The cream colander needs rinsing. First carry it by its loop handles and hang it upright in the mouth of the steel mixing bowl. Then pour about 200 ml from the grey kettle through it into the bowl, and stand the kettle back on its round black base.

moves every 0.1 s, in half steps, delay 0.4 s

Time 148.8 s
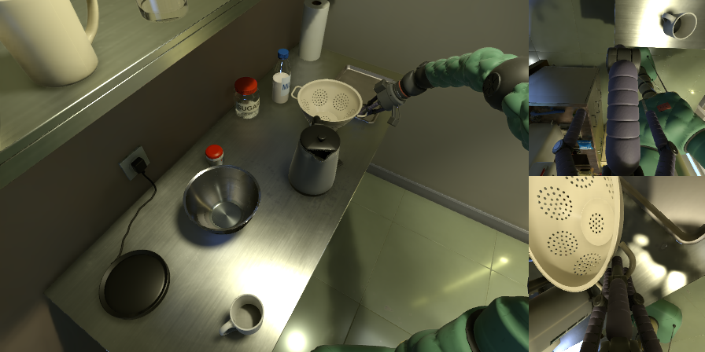C555 R590680446447582522572529564011e618583357 L476608221500600500504500600102e552531179

R496390503
R489388506501498504500
R481382510501496504500
R472378513503492506500
R466374517503492506500
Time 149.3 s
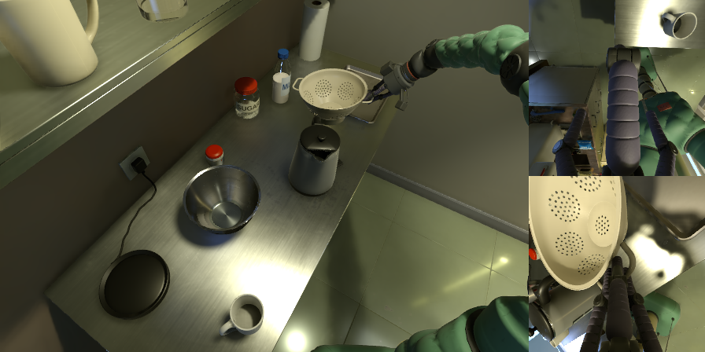C555 R590662445448583522572528564011e617573354 L476608221500600500504500600102e552531179

R460370516503490504500
R455372511503490504500
R449378499503490504500
R441386487503490506500
R429402469503490506500
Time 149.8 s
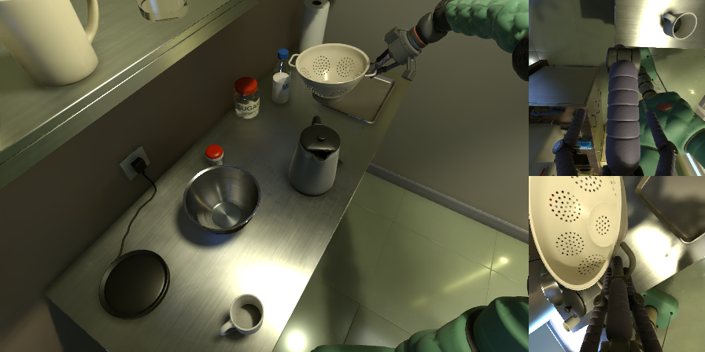C555 R585637449447583519569529567011e616564352 L476608221500600500504500600102e552531179

R420422452501488506500
R412444435501488504500
R406464424501488504500
R404480414501490504500
R405488406501490506500
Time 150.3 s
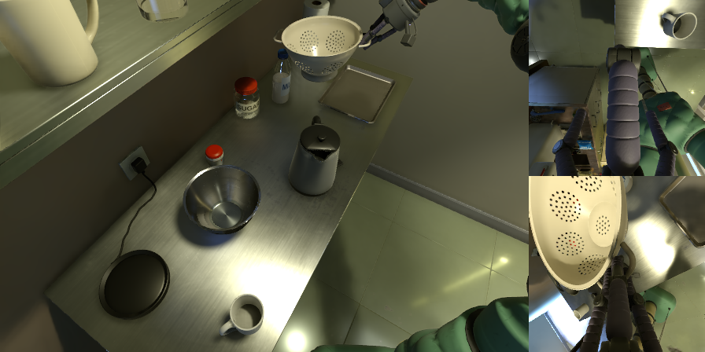C555 R574615448446583515564528572011e611559351 L476608221500600500504500600102e552531179

R410492403501490506500
R414494400501488504500
R417498398499488504500
R417504396499488504500
R421512395499490504500
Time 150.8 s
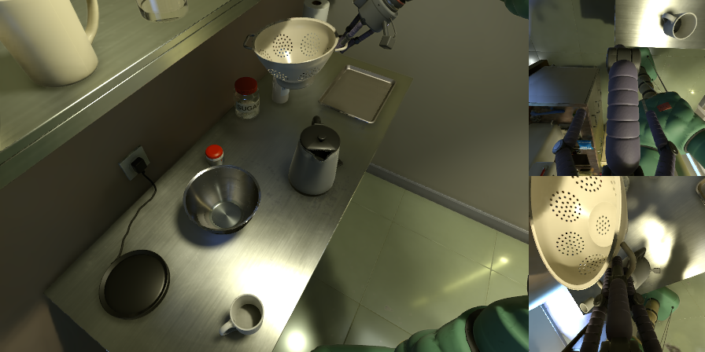C555 R550609430445583511558528577011e604545340 L476608221500600500504500600102e552531179

R425518394501490504500
R431526393501490504500
R435534392499490504500
R439540392499490504500
R441542391499490504500
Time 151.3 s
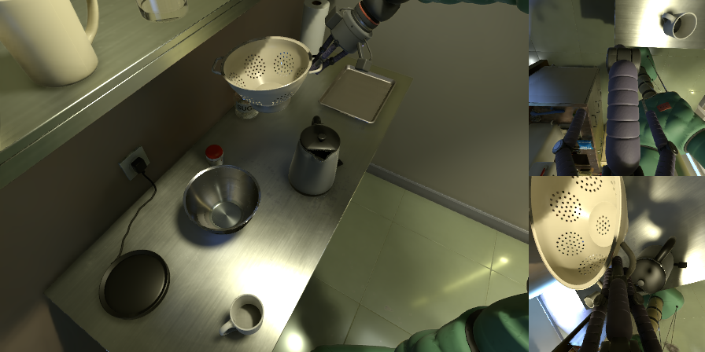C555 R533611411445583507552528581011e601536328 L476608221500600500504500600102e552530179

R443544391499490504500
R447544390499490504500
R448544388499490504500
R450542389499490504500
R456538396499492504500
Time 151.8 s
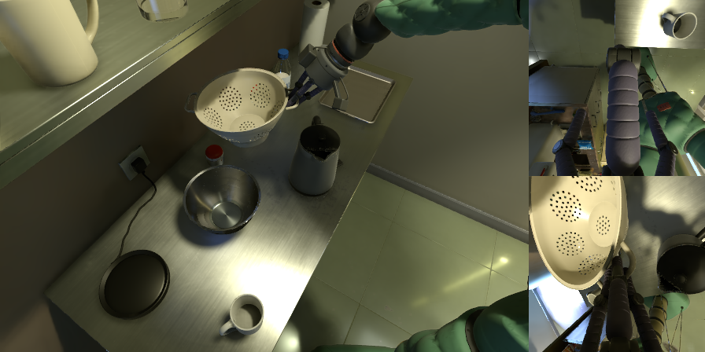C555 R518619388444583504547528584011e599533320 L476608221500600500504500600102e552530179

R463532411499492504500
R474520436
R485512454
R493502475501498504500
hold
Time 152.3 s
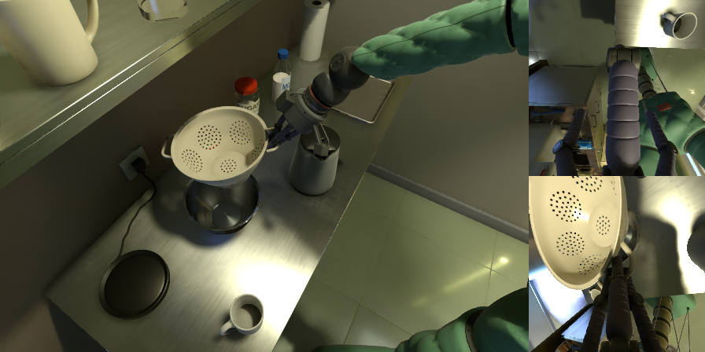C555 R505632362444583500540528587011e597533316 L476608221500600500504500600102e552530179

hold
R502492498499500506500
hold
hold
R502490498501500506500
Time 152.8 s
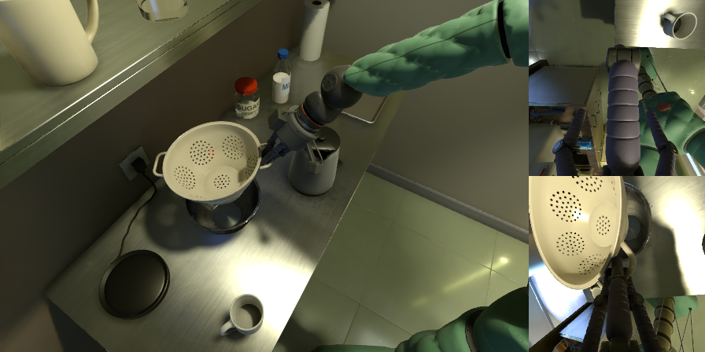C555 R502635355444583498538528588011e595533315 L476608221500600500504500600102e552530179

hold
hold
hold
hold
hold
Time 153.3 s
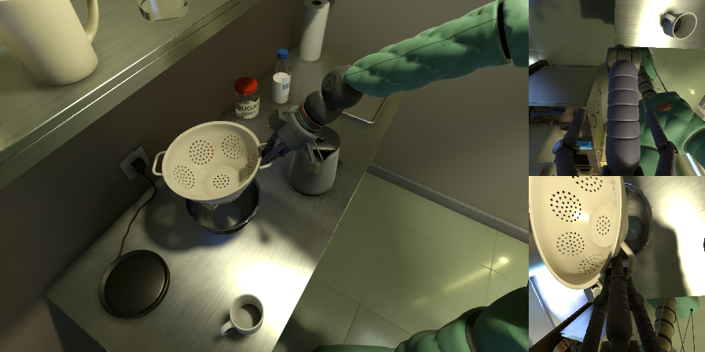C555 R502635355443582498538529588011e595533315 L476608221500600500504500600102e552530179

hold
hold
hold
R502504498499500506500
R500520498498498511500
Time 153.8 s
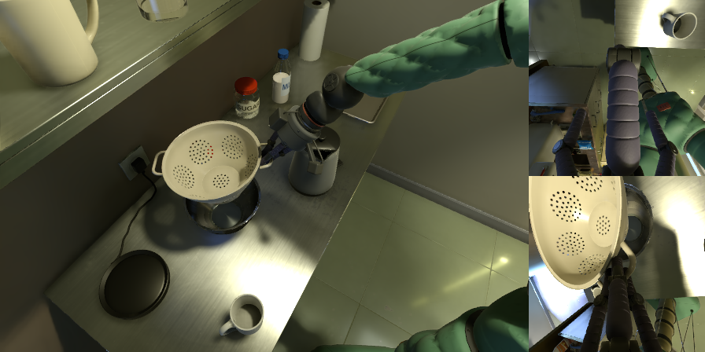C555 R502635355443582498538529588011e595533315 L476608221500600500504500600102e552530179

R499550496499498515500
R499576496497498519500
R501594496499498516500
R504602497499498515500
R503598495
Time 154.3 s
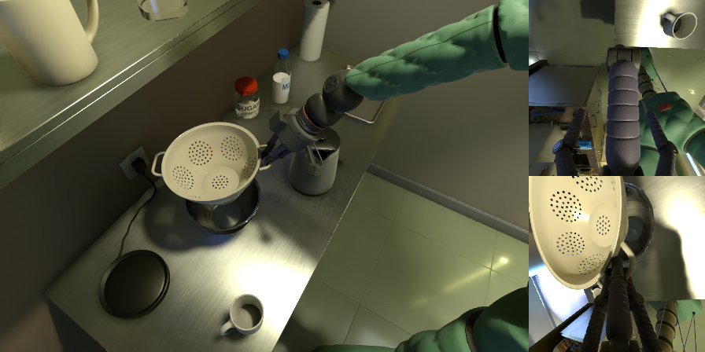C555 R501637355440580497536531588011e595534316 L476608221500600500504500600102e552530179

R503586495
R501566496
R504548497
R504532497
R504522497
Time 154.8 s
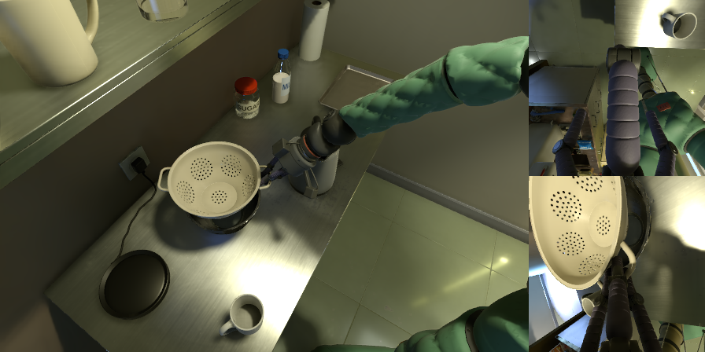C555 R501657355434575495532534588011e590548320 L476608221500600500504500600102e552530179

R502514498
R502508498
hold
hold
hold
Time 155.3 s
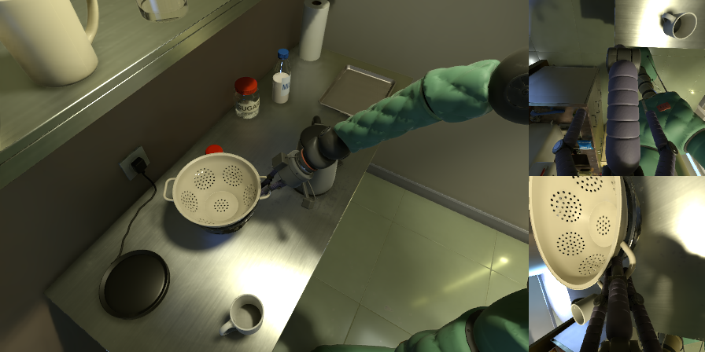C555 R501670355434575495532534588011e587557322 L476608221500600500504500600102e552530179

hold
R502496498500500498512
hold
hold
hold
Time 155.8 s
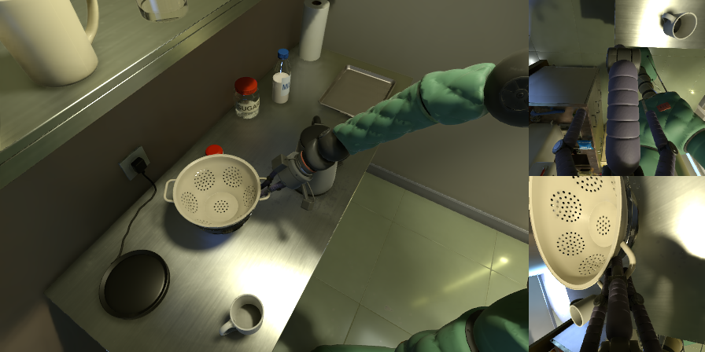C555 R501671355433574495532534588011e587558323 L476608221500600500504500600102e552530179

hold
R502496498
hold
R504496497502500498500
R506496497500500492500
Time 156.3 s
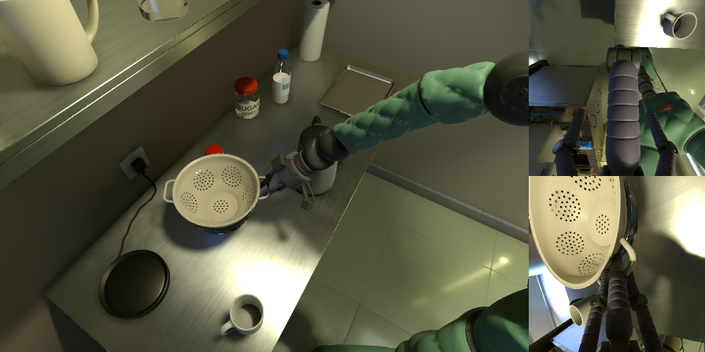C555 R501671355434575495533534588023e586558323 L476608221500600500504500600102e552530179

R509494496501498482500
R514490497501500475500
R518480501503500473500
R523470502504500477500
R526458499501500484500
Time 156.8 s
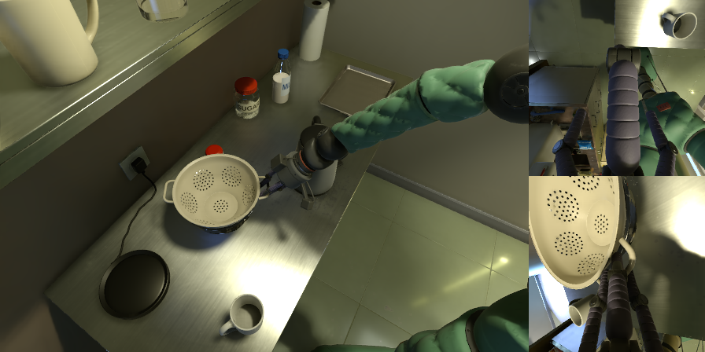C555 R501671355436577495534533588023e586557323 L476608221500600500504500600102e552530179

R530452498500500492500
R526456499
R520466500
hold
R506490499
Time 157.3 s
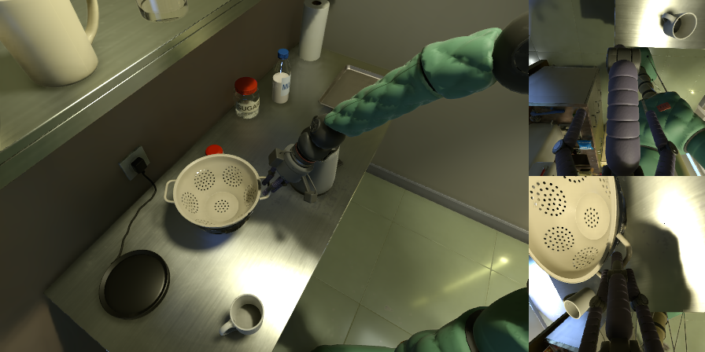C555 R505666355450587496538526589023e584547326 L476608221500600500504500600102e552530179

hold
hold
hold
hold
hold
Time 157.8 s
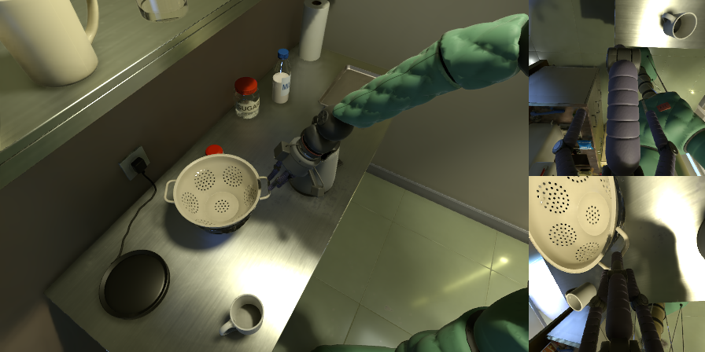C555 R508661355451587496539526589023e587543324 L476608221500600500504500600102e552530179

R502498498
R504500497
hold
hold
hold
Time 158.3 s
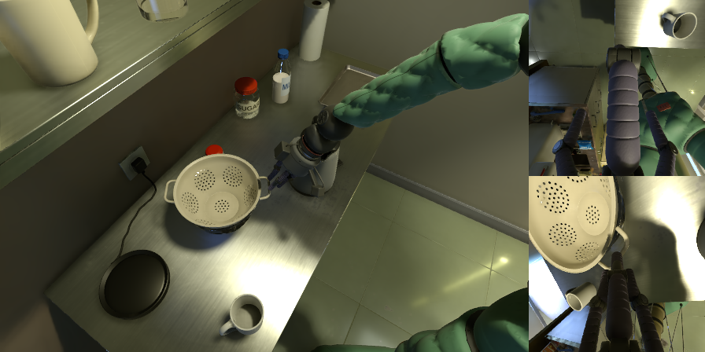C555 R508661355451587496539526589023e587543324 L476608221500600500504500600102e552530179

R502488498504498499526
R502478498508498500500
R502460500517494503500
R502446500525492503500
R502430500533488504500
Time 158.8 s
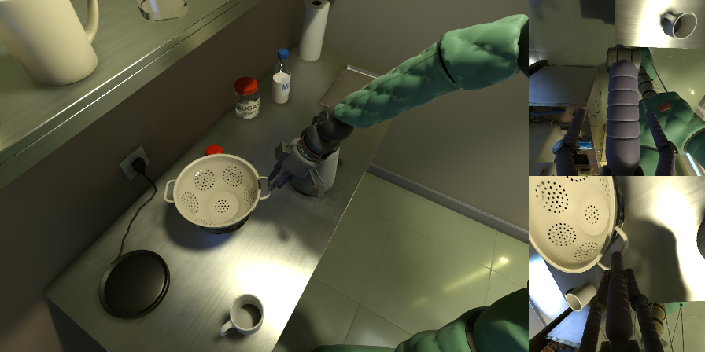C555 R508661355451587496539526589023e587543324 L476608221500600500504500600102e552530179

R502422500538488505500
R502426502536488505500
R503436504531490504500
R503444504527490505500
R505446505525492505500e528482476
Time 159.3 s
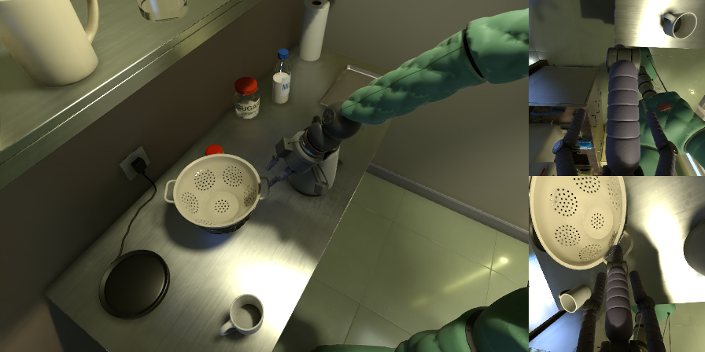C555 R508651355449586508533511594049e591537319 L476608221500600500504500600102e552530179

R507446507525492505500e537500460
R511448506527492505500e547518446
R517448515531494504500e552530439
R527450525533494504500e553540437
R538452540537496503500e553546435
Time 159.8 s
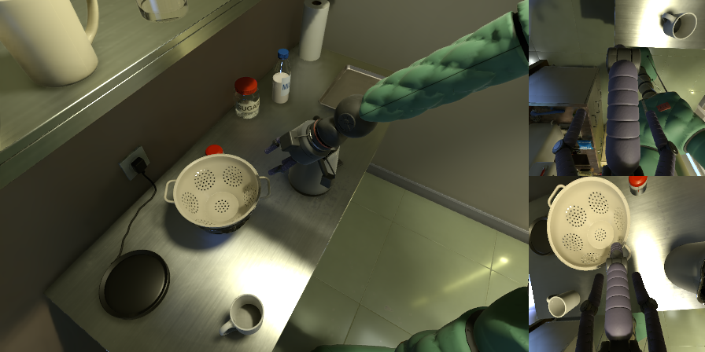C555 R508638357445580523526490596049e598529313 L476608221500600500504500600102e552531179

R553460555541496502500
R568470570543498500500
R583480584542498498500
R590486591540498496500
R596490596538498495500
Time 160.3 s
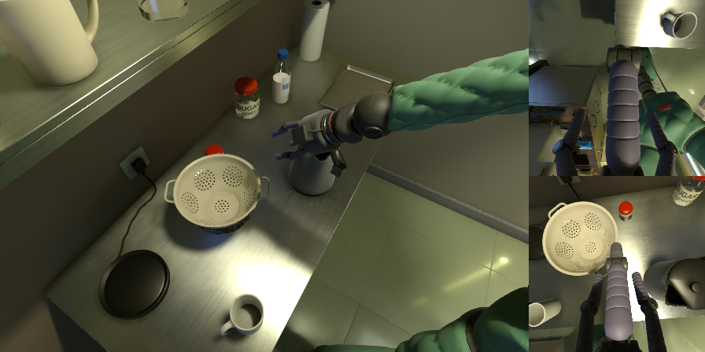C555 R513628362441571539522468592049e609535300 L476608221500600500504500600102e552531179

R598492597535496493500
R598492597533494494500
R598494595531490494500
R596496596529486494500
R595498594529482494500
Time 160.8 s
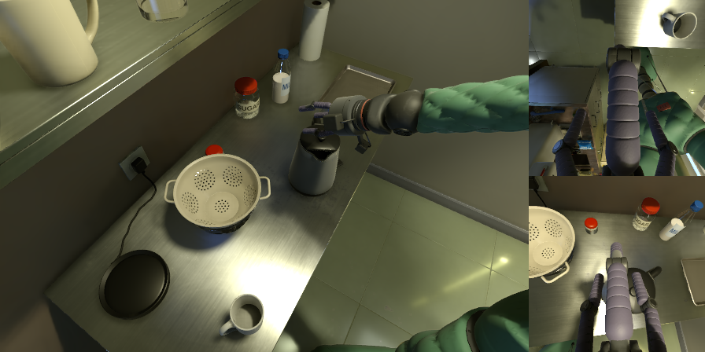C555 R529625379441558556519443580049e615543290 L476608221500600500504500600102e552531179

R590506589526478495500
R583514582522472496500
R568528567516466497500e501544591
R554542551512460500500
R536558530506458501500
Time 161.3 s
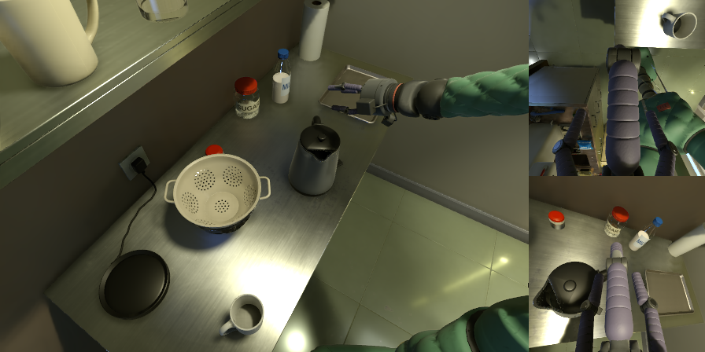C555 R552625403437546563508424564049e612544297 L476608221500600500504500600102e552531179

R523568516502458502500
R513574504498456502500
R506578499496458503500
R497584496496464503500
R487590496498470502500
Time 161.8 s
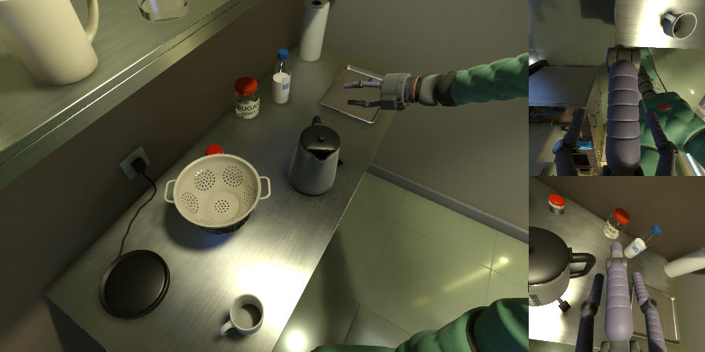C555 R564634415422541547490418556049e613553316 L476608221500600500504500600102e552530179

R475594499498480502500
R466594502498488502500
R458584504
R460568505
R468546504
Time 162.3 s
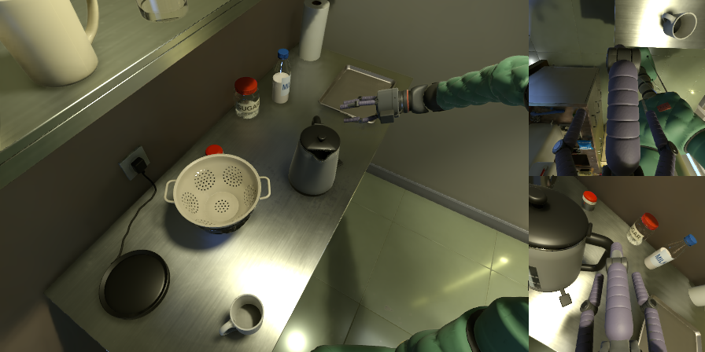C555 R564651416412541523477419553049e615569335 L476608221500600500504500600102e552530179

R480528502
R492512500
R498502498
hold
hold
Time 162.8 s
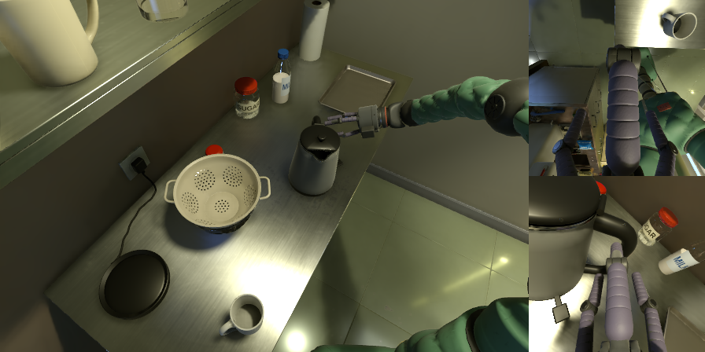C555 R555670417410540518475419553049e612584343 L476608221500600500504500600102e552530179

R498498498
R492502501
R480508504502500500500
R471514506e484526503
R462518505
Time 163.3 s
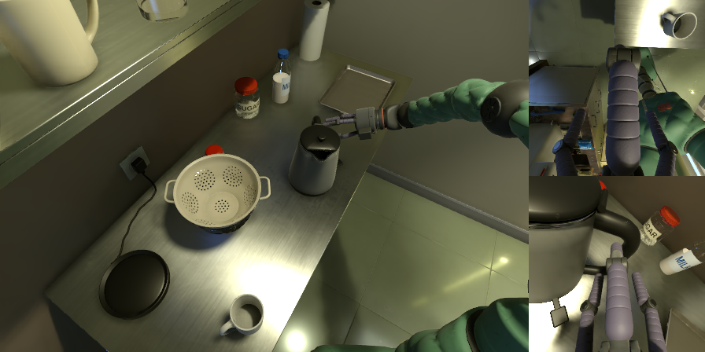C555 R554671418410540518475419553049e612585343 L476608221500600500504500600102e552530179

R458518506
R458516506
R463514507
R471510506500500500500
R480506502
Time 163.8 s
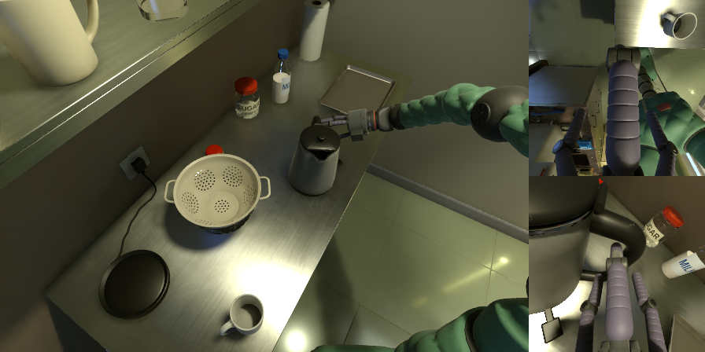C555 R548674419410540519475419552049e609589344 L476609221500600500504500600102e552531179

R490502500
hold
hold
R502494498
hold
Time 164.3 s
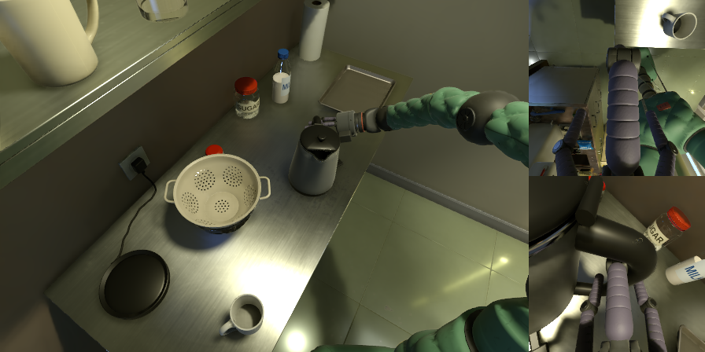C555 R541678421410540518474419552049e606593346 L476608221500600500504500600102e552531179

hold
hold
R502488500500500500460
R502484500500500500460
R502478500500500500460
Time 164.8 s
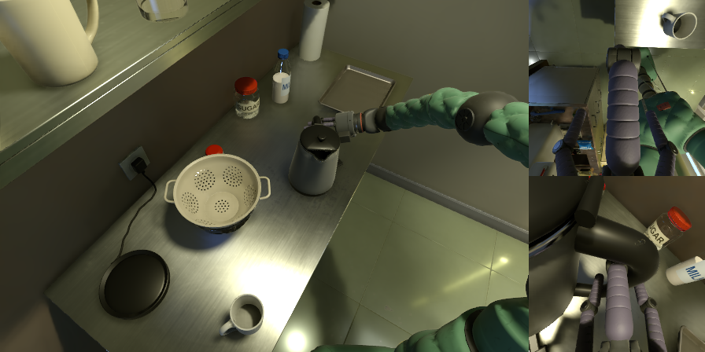C555 R540678421410540518474419552049e605594346 L476608221500600500504500600102e552531179

R502476500
R504480499500500500460
R503488495498500500466
R504482497
R504470497
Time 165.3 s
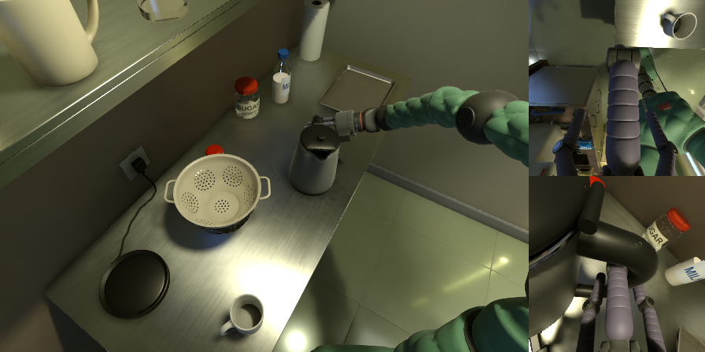C555 R540676421410540519474418552037e605593346 L476608221500600500504500600102e552531179

R504450497
R503430495
R503418495
R504418497
R502434498
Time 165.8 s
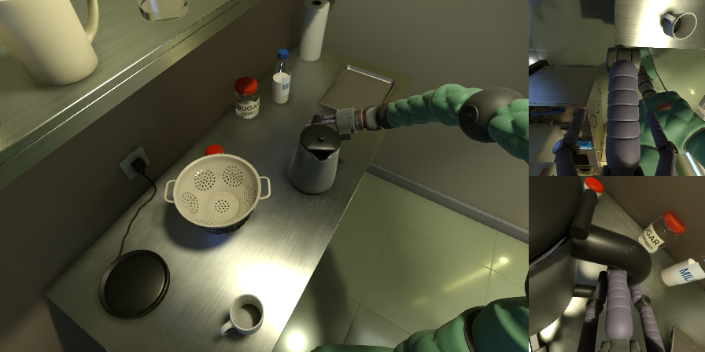C555 R540674421411540520474417550033e605591345 L476608221500600500504500600102e552531179

R502452498
R501470496494500501500
R503482495
hold
hold
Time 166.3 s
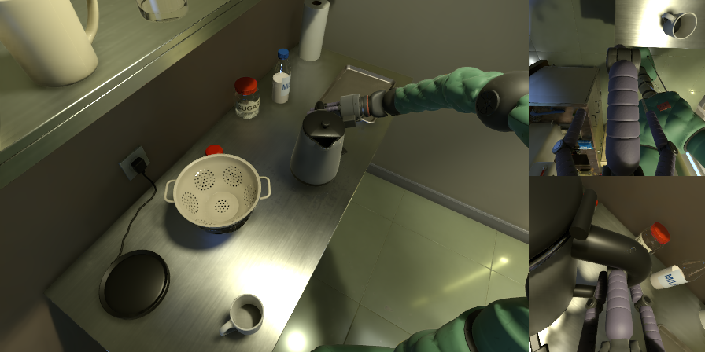C555 R540661421411540520474417550033e606580342 L476608221500600500504500600102e552531179

hold
hold
hold
hold
hold
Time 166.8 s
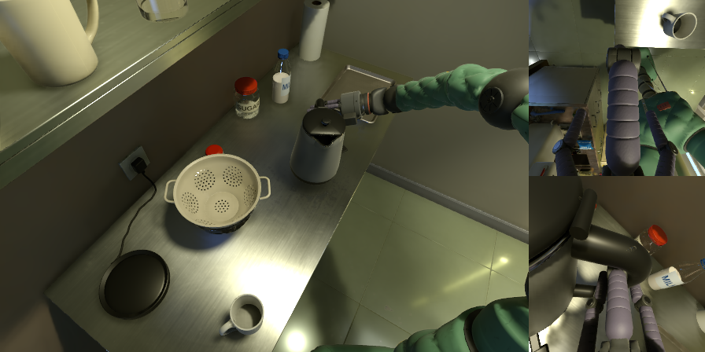C555 R540658421410540520474417549033e606579341 L476608221500600500504500600102e552531179

hold
hold
hold
hold
hold
